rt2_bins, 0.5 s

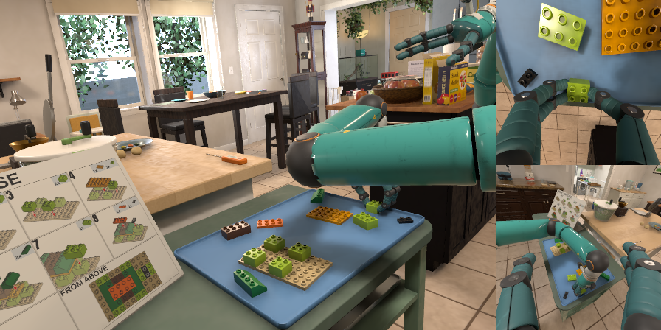R 389 20 1173, 36 86 -37, 93 -31 18, 126, tips 0 -75 146, 12 74 147, -12 74 147. L 479 69 827, -4 -1 -100, 99 11 -5, 25, tips 0 21 144, 12 -21 146, -12 -22 146. Base. Camera -44 749 1182, 82 -50 -27, -54 -83 -10

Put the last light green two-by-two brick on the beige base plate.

0 128 128 128 128 128 128 0 128 128 128 128 128 128 128 128 128 119 160 157 119 97 132 233 128 128 128 128 128 128 128 129 127 128 128 128
